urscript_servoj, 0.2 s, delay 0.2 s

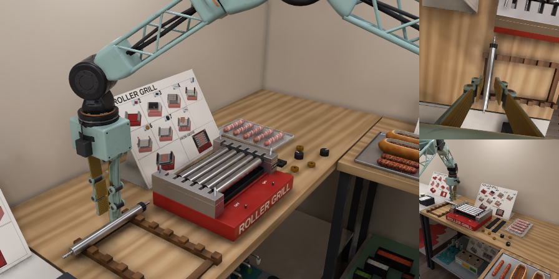R joints -28 62 62 0 56 117, 918 481 87, 0 0 -100, -100 -2 0, 34. Torso joints 178. Base. Camera 195 1043 688, 54 -73 -42, -80 -60 1
servoj([-0.4965, 1.0833, 1.0811, -0.0001, 0.9781, 2.0449])
rq_move(206)
set_torso([0.178])
set_base([0.000, 0.000, 0.0000])

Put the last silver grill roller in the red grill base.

servoj([-0.4966, 1.1199, 1.0790, -0.0003, 0.9428, 2.0451])
